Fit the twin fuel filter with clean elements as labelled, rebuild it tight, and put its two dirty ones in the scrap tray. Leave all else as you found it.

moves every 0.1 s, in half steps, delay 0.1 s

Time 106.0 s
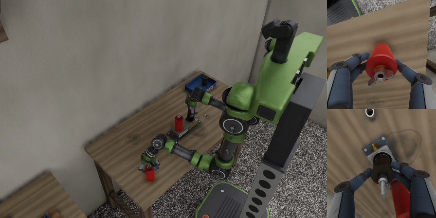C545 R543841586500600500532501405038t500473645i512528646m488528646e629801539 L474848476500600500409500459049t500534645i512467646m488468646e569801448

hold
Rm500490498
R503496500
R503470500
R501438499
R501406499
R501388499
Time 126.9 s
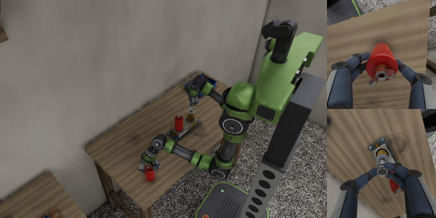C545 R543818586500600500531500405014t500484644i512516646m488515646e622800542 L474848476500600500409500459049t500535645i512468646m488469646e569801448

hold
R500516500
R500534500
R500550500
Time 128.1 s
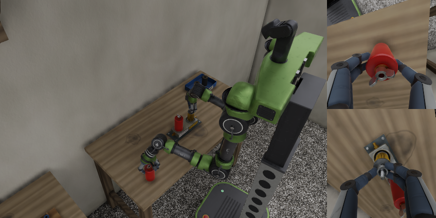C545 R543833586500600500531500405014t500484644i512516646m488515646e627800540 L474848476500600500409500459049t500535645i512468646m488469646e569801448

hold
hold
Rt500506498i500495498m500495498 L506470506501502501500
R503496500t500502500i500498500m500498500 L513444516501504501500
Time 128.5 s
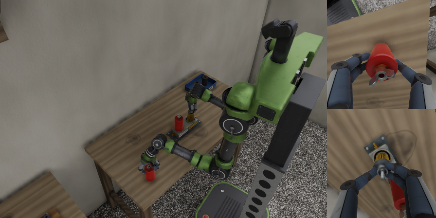C545 R543833586500600500531500405014t500484644i512516646m488515646e627800540 L474848476500600500409500459049t500535645i512468646m488469646e569801448

Rt500499500i500501500m500501500 L531424546500512500500
R503490500t500498500i500502500m500502500 L550422574500520500500
R503468500t500497500i500503500m500503500 L564424597500526500500
R504442501t500496500i500505500m500504500 L571428607501528499500
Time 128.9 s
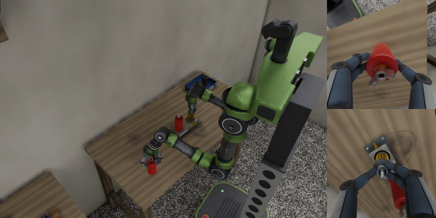C545 R543833586500600500531500405018t500482645i512517646m488517646e627800540 L479837483500600500406500466049t500535645i512468646m488469646e569801449

R517420509500504500500t500488500i500512500m500514500 L572428611501528499500
R535412522500510500500t500480500i500520500m500521500 L574428613501530499500
R563428542500518500500t500474500i500526500m500526500 L574428613500530500500
R590452561500526500500t500471500i500528500m500528500 L574428613500530500500
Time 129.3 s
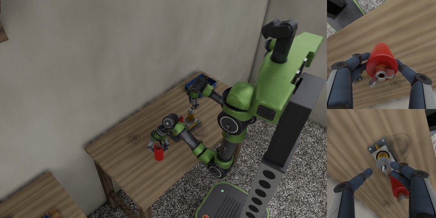C545 R546821588499600500529500404047t500467645i512531647m488532647e625800541 L490826501500600500402500480049t500535645i512468646m488469646e569801450

R608472574499532499500t500478500i500523500m500522500 L574428613501530499500
R616482579499536499500 L575428614501530499500
R619484582500536500500 L575428614501530499500
R619484582501536499500t500498500 L572428614501530499500
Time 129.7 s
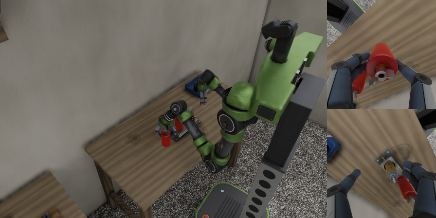C545 R562816599499600499512499401097t500442645i512557647m488556647e629800541 L501815518500600500400500497049t500535645i512468646m488469646e565800457

R621484581501536499500 L571428613501528499500
R619484579501536499500 L572430611500528500500
R619484579501538499500 L575436614500530500500
R615484578501536499500 L578444617501530499500
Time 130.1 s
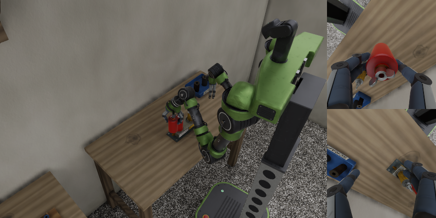C545 R580814612499600500492500400099t500441645i512558647m488557647e632801541 L512805536500600500401500512049t500535645i512468646m488469646e562798468

R605486571501532499500 L579460618501532499500
R587488558501526499500 L579472621501532499500
R559492538501518499500 L580486623500532500500
R532494519 L580492625501534499500
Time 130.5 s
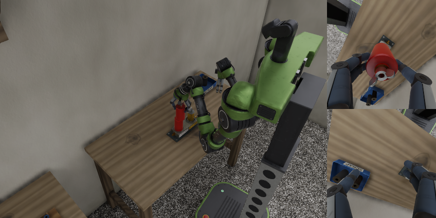C545 R596812623499600500476500403099t500441645i512558647m488557647e633801543 L524799556500600500404500529049t500535645i512468646m488469646e561794482

L580500623501534499500
L578508620503532500500
L571514607503528500500
L560516590503524500500
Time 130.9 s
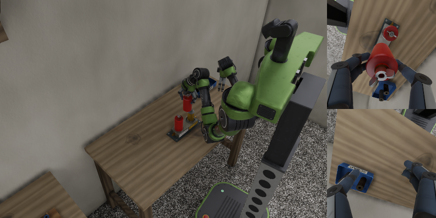C545 R599812625500600500473500404099t500441645i512558647m488557647e633801544 L536799575500600500411500546049t500535645i512468646m488469646e564788493

L540512559
hold
hold
hold
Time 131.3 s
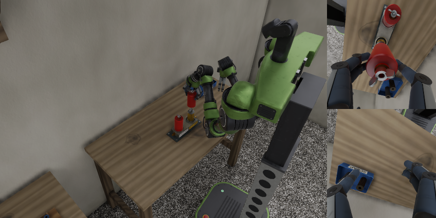C545 R599812625500600500473500404099t500441645i512558647m488557647e633801544 L543802585500600500415500553049t500535645i512468646m488469646e567785499

hold
hold
hold
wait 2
R499498496 L499496496
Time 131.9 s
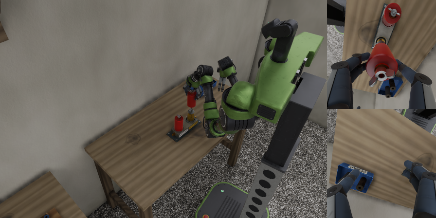C545 R599812625500600500473500404099t500441645i512558647m488557647e633801544 L543802585500600501415500553049t500535645i512468646m488469646e567785499

L497496494
hold
hold
L501498496500502500500
hold
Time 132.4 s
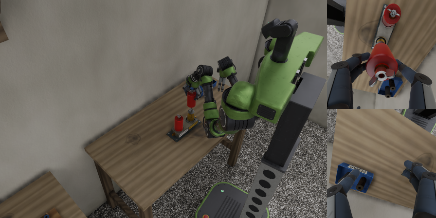C545 R598812625500600500473500404099t500441645i512558647m488557647e633801544 L542801585500600501415500553049t500535645i512468646m488469646e567785499

hold
L503520497500500500500
L504544496
L504568496
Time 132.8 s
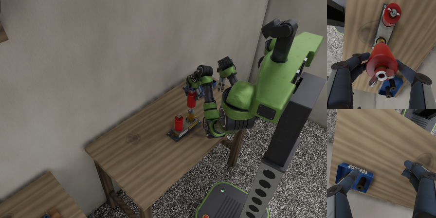C545 R598812625500600500473500404099t500441645i512558647m488557647e633801544 L542803585500600500416500554049t500535645i512468646m488469646e567785499

L504578496
L501582496
L501584496m500517496
L501590496
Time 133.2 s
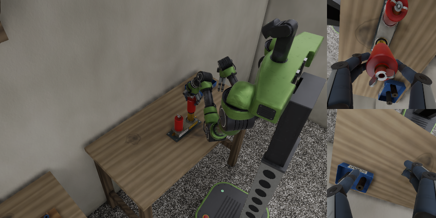C545 R598812625500600500473500404099t500441645i512558647m488557647e633801544 L543815585500600500415500553049t500535645i512468646m488469646e567788495

L500590497
L500578497
L500560497
L500544497
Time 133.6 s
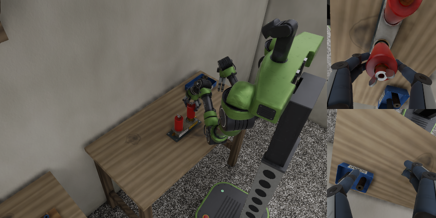C545 R598812625500600500473500404099t500441645i512558647m488557647e633801544 L543829585500600500415500553049t500534645i512468646m488469646e568790491

L501536496
L500532494
L500528494
L500520494
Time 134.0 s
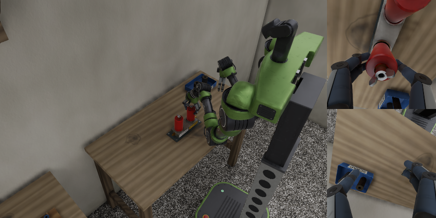C545 R598812625500600500473500404099t500441645i512558647m488557647e633801544 L543835585500600500415500553049t500534645i512468646m488469646e568790490

hold
hold
hold
hold
hold
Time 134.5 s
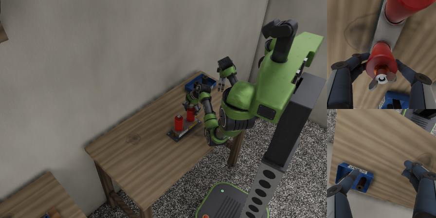C545 R598812625500600500473500404099t500441645i512558647m488557647e633800544 L543837585500600500415500553051t500535645i512467646m488468646e568791489

hold
L500498497t500489498i500508499m500509498
L500496497t500501500i500501500m500501500
Lt500502500i500499500m500499500
L500492497t500503500i500497500m500497500
L500470497t500503500i500496500m500496500
L504446499t500507500i500492500m500491500
L523434500t500515500i500484500m500484500
R501498496 L542438498t500520500i500479500m500478500
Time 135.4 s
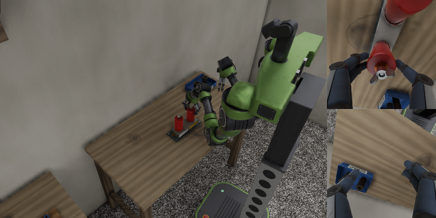C545 R598812625500600500473500404099t500441645i512558647m488557647e633801544 L543834585500600500415500553059t500539645i512463646m488464646e568791490

L555456485m500483500
L558474474
L553490477
L548496486
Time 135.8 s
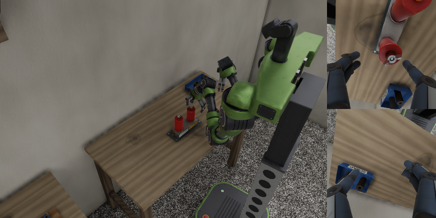C545 R599812624500600500473500404099t500441645i512558647m488557647e633801544 L550826583500600501415500553098t500558646i512443647m488443646e570791490

L544498491
L540498486
L533498476
L526498466
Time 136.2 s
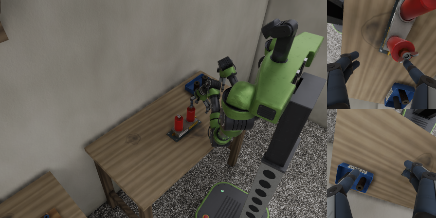C545 R598812624500600500473500404099t500441645i512558647m488557647e633801544 L557826582500600501415500553100t500559646i512442647m488443646e573792488

L513500459
L499498456
L481500454t500498500
L460500456
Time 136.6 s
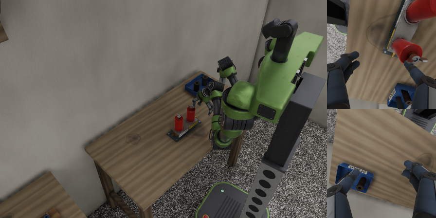C545 R599812624500600500473500404099t500441645i512558647m488557647e633801544 L560826577500600501416500554101t500560645i512442647m488443646e574794483

L445500475
L438500502
L451500533
L472500555t500503500
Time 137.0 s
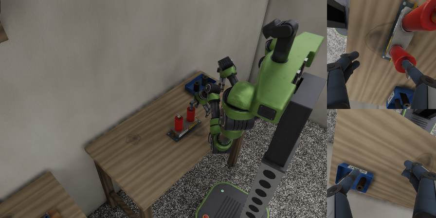C545 R599812624500600500473500404099t500441645i512558647m488557647e633801544 L554826572500600501416500554097t500556646i512442647m488443646e572795480

L505498559t500504500
R501498499 L535498550t500505499
L556498523
L564498494t500502500
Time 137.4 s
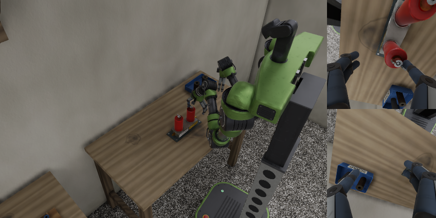C545 R598812624500600500473500404099t500441645i512558647m488557647e633801544 L552826581500600500415500553100t500559646i512442647m488443646e571792488

L551498464
L530498442t500498501
L498500435t500496501
L471500442t500494501
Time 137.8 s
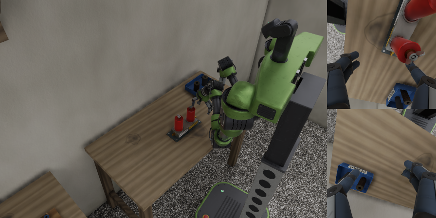C545 R599812624500600500473500404099t500441645i512558647m488557647e633801544 L560826578500600501415500553105t500564645i512442647m488443646e573793485

L442502461
L435500491t500498500
L443500525
L464500549
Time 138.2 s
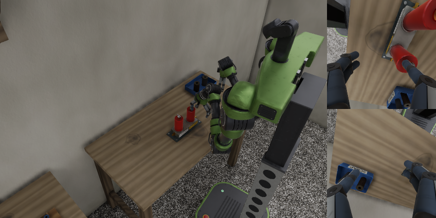C545 R599812624500600500473500404099t500441645i512558647m488557647e633801544 L554826572500600501416500554097t500556646i512442647m488442646e572795480

L496500559t500503499
L526500556t500504499
L552498533t500504499
L562498506t500503499
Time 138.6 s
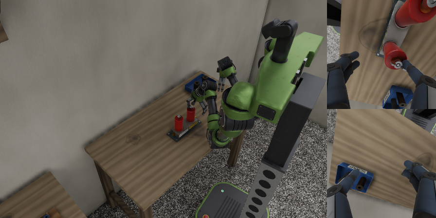C545 R598812624500600500473500404099t500441645i512558647m488557647e632801544 L551826580500600500415500553098t500558645i512442647m488443646e571792487

L557498472t500501500
L539498448
L508498436t500498501
L480500439t500496501
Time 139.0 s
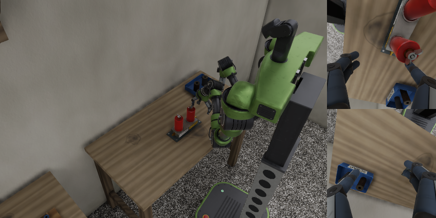C545 R598812624500600500473500404099t500441645i512558647m488557647e633801544 L559826579500600501415500553104t500563644i512442647m488442646e573793486

L451502456
L437502481t500498500
L443500513
L459500538t500503500
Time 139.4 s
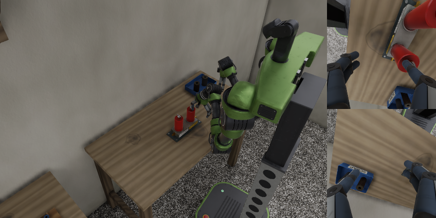C545 R599812624500600500473500404099t500441645i512558647m488557647e633801544 L555826572500600501416500554097t500556646i512442647m488442646e572795479

L478498538t500504500
Lt500505500
hold
Lt500504499
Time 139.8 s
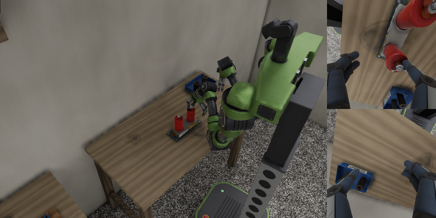C545 R598812624500600500473500404099t500441645i512558647m488557647e632801544 L550827577500600500415500553098t500558646i512442647m488442646e570793484

hold
hold
L510500519
L521500533
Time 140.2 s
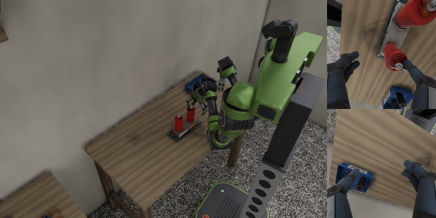C545 R598812624500600500473500404099t500441645i512558647m488557647e633801544 L550826578500600500415500553102t500561645i512442647m488442646e570793485

L542500532t500500499
L556498512t500499500
L560500481
L546498455t500497501
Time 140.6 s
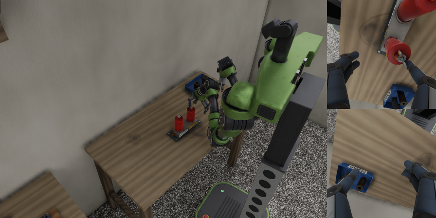C545 R598812625500600500473500404099t500441645i512558647m488557647e633801544 L555827582500600500415500553103t500562644i512442647m488442646e572791488

L518498438t500496501
L490498435t500495501
L460500450t500495501
L440502472
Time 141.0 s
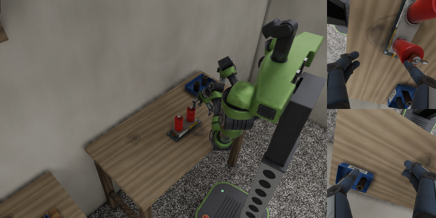C545 R599812624500600500473500404099t500441645i512558647m488557647e633801544 L560826575500600501416500554101t500560645i512442647m488442646e573794482

L436500506
L449500533
L477500553t500503500
L506498561t500504499
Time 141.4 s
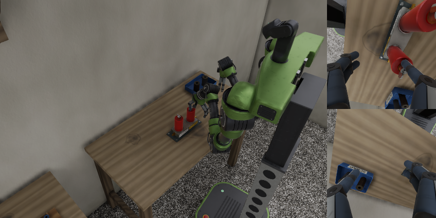C545 R598812624500600500473500404099t500441645i512558647m488557647e633801544 L551827574500600500416500554095t500555646i512442647m488442646e571794481

L538498547t500505499
L558498525t500504499
L561498491t500503499
L554498464t500501500
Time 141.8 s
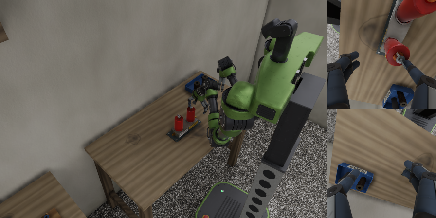C545 R598812625500600500473500404099t500441645i512558647m488557647e633801544 L554827582500600500415500553101t500560645i512442647m488442646e572791488

L530498451
L508500451t500497501
L488500456t500494501
L476500462
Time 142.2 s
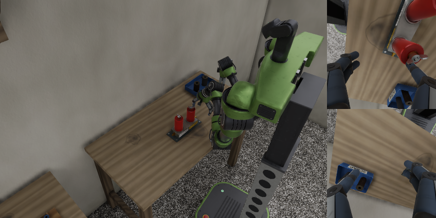C545 R599812624500600500473500404099t500441645i512558647m488557647e633801544 L560827577500600501416500554105t500565644i512442647m488442646e574794484

R499498496500500500500 L475500469t500495501
hold
hold
hold
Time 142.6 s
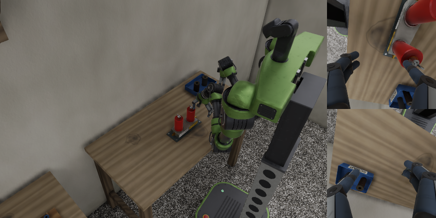C545 R599812625500600500473500404099t500441645i512558647m488557647e633801544 L559826574501600501417500556099t500558646i512442647m488442646e573795480

L489502483
Lt500500501
Lt500501500
hold
